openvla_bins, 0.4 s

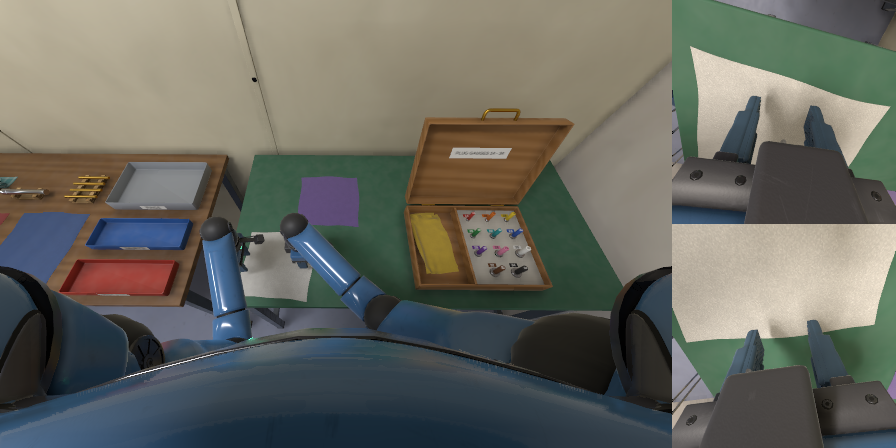R -112 118 847, 0 49 87, -1 -87 49, 48. L -317 128 839, 0 50 87, -4 -87 50, 48. Base. Head 0 60. Camera 848, 0 -50 -87

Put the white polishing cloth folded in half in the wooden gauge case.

126 140 146 128 135 139 129 137 123 155 129 140 147 130 128 128 128 128 128
